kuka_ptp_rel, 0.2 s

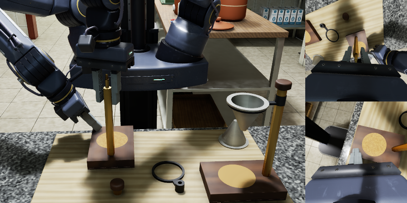R joints 45 58 47 108 -39 47 -86, 391 -128 831, -19 55 -82, 94 33 0, 0. L joints -36 57 -3 68 -16 67 19, 505 -85 966, 0 0 -100, -38 -92 0, 27. Torso joints 529. Base. Camera 1166 -36 1271, -90 7 -43, 7 100 1

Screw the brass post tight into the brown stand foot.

R: GRIP(0.3)
L: PTP_REL {A1 -3.01, A2 0.38, A3 -5.57, A4 -0.16, A5 5.02, A6 -0.45, A7 22.55}
